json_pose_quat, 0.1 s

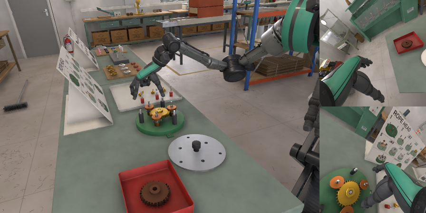R 431 -582 107, -5 0 -100, 73 -68 -4, 96, tips 16 -11 123, 23 103 125, 6 104 125, -10 41 66, -21 39 59. L 461 1 264, 0 0 -100, -100 0 0, 96, tips 15 12 123, 21 -106 124, 4 -106 125, -13 -107 122, -28 -104 102. Camera 891 87 468, -54 -71 -46, -77 63 -6
{"right": {"position": [0.431, -0.582, 0.107], "rotation": [0.010, -0.917, -0.399, 0.025], "gripper": 0.096, "thumb": [0.016, -0.011, 0.123], "index": [0.023, 0.103, 0.125], "middle": [0.006, 0.104, 0.125], "ring": [-0.010, 0.041, 0.066], "little": [-0.021, 0.039, 0.059]}, "left": {"position": [0.461, 0.001, 0.264], "rotation": [0.000, 0.707, -0.707, 0.000], "gripper": 0.096, "thumb": [0.015, 0.012, 0.123], "index": [0.021, -0.106, 0.124], "middle": [0.004, -0.106, 0.125], "ring": [-0.013, -0.107, 0.122], "little": [-0.028, -0.104, 0.102]}}

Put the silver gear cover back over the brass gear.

{"right": {"thumb": [0.015, -0.010, 0.123], "index": [0.023, 0.104, 0.125], "middle": [0.007, 0.104, 0.125], "ring": [-0.010, 0.041, 0.065], "little": [-0.022, 0.039, 0.059]}}
